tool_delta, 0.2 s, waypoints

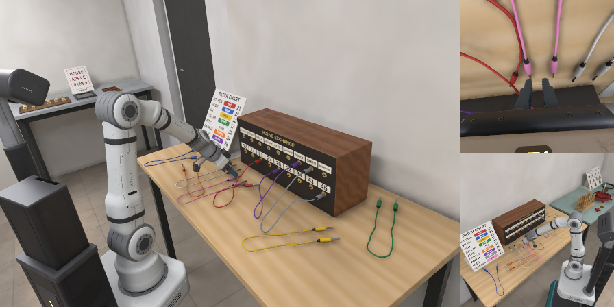R -52 629 1131, 52 82 24, -43 0 90, 17. Base. Camera 682, -5 43 90, 99 11 0

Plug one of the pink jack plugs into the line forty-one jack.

R512487517501500501500 B500500500
